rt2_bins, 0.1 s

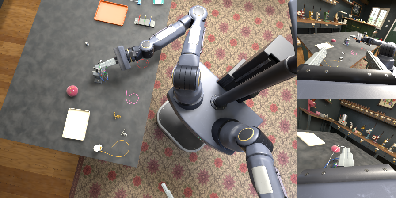R 297 -519 125, 92 -38 0, -33 -81 49, 0. L 509 22 235, -24 -97 -7, -96 23 13, 110. Camera 374 -132 960, -14 -14 -98, -72 69 1

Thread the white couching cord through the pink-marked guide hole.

0 128 128 126 128 128 128 252 128 128 128 128 128 128 0
